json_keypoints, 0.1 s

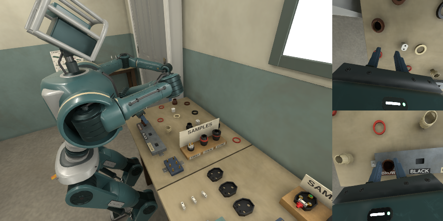R 280 96 57, 35 5 -94, 13 -99 0, 33. L 513 227 81, 1 0 -100, -15 -99 0, 38. Base. Camera 103 -684 598, 33 79 -53, 90 -43 -8
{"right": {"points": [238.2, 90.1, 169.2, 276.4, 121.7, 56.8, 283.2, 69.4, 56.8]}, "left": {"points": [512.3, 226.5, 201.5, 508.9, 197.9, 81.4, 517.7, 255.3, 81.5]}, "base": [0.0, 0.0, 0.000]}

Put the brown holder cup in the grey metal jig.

{"right": {"points": [238.9, 88.2, 162.8, 277.7, 115.6, 50.4, 283.3, 71.4, 50.4]}, "left": {"points": [512.3, 226.6, 201.5, 508.9, 198.0, 81.4, 517.7, 255.4, 81.5]}, "base": [-0.2, 0.0, 0.000]}
